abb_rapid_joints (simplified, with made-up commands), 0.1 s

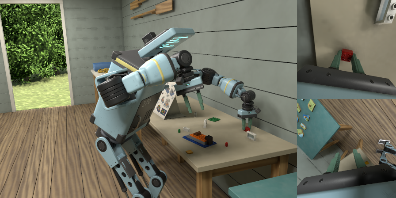R joints 133 62 -81 119 -88 96 -48, 475 -295 322, 31 0 -95, -92 -25 -30, 40. L joints 111 46 -106 67 -86 69 -29, 596 397 21, 0 0 -100, -77 -64 -1, 30. Torso joints 401. Base. Camera 788 -1296 615, -46 86 -23, 89 46 -4
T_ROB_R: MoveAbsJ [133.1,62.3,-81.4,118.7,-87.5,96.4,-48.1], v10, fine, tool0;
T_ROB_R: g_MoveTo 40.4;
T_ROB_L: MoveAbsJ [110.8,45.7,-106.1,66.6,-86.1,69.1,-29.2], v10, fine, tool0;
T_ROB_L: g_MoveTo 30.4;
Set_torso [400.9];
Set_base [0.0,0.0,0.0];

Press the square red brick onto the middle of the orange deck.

T_ROB_R: MoveAbsJ [133.1,62.3,-81.4,118.8,-87.5,96.4,-48.1], v10, fine, tool0;
T_ROB_L: MoveAbsJ [112.5,46.6,-105.9,68.6,-86.2,70.7,-28.1], v80, fine, tool0;
T_ROB_L: g_MoveTo 0.4;
